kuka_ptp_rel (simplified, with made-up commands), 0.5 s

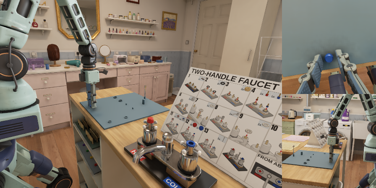R joints -13 19 10 134 -7 27 24, 343 126 35, 1 0 -100, 9 -100 0, 32. Torso joints 325. Base. Camera 90 -685 362, 55 77 -31, 82 -57 3

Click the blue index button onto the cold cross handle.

GRIP(5.9)
